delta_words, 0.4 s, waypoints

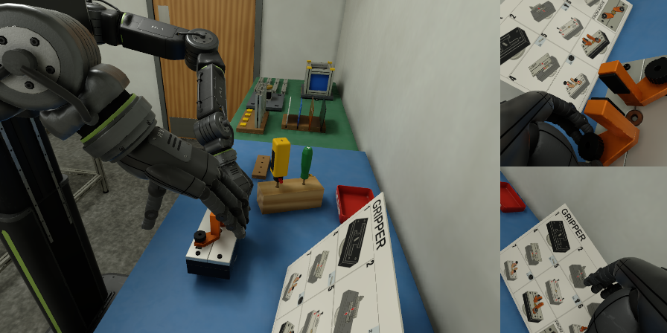R -58 222 249, 0 100 0, 100 0 10, 81, tips 13 -10 103, 18 89 104, 3 90 105, -11 90 102, -24 88 86. L -28 459 555, 0 100 1, -64 -1 76, 26, tips 12 -23 104, 20 -62 105, 5 -60 105, -8 -34 48, -18 -34 44. Base. Camera 570, 1 51 86, 100 -3 0

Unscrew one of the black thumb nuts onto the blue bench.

R left 1 down 1 near 2 tipaway 0t500500500i500500500m500500500r500500500l500500500 L right 2 up 1 near 2 cw 32 close 4t500497500i499503500m500503500r500500507l501501506 B500499501
